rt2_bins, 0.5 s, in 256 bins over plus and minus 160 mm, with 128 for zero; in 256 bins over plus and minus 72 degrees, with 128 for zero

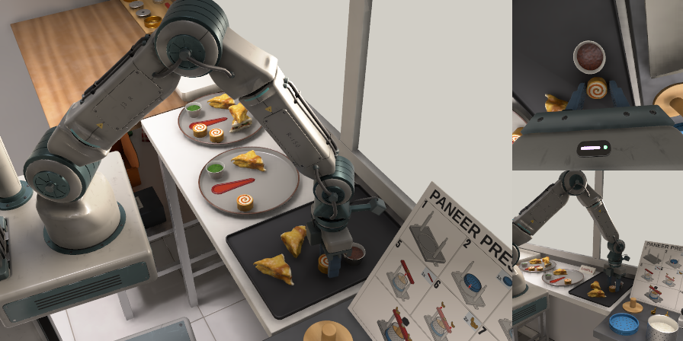R 501 -230 884, 1 1 -100, -15 -99 -1, 44. Base. Camera 136 -875 1768, 24 72 -65, 93 -36 -5

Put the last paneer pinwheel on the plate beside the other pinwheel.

0 128 128 126 128 128 128 159 128 128 128
